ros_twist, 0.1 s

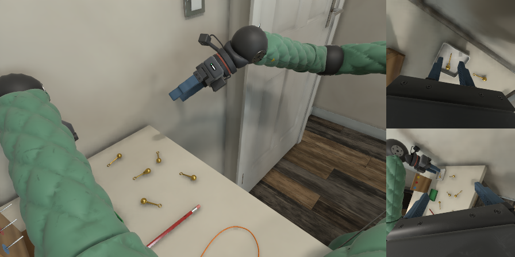R 627 540 155, 31 81 -50, 63 -57 -53, 110. L 667 858 46, 4 2 -100, 46 -89 0, 37. Camera 180 788 439, 67 -42 -61, -57 -82 -6

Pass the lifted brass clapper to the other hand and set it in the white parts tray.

right_twist: {linear: {x: 0.000, y: 0.000, z: 0.000}, angular: {x: 0.00, y: 0.00, z: 0.00}}
right_gripper: {position: 0.110}
left_twist: {linear: {x: -0.047, y: -0.048, z: 0.164}, angular: {x: 0.00, y: 0.00, z: 0.00}}
left_gripper: {position: 0.077}
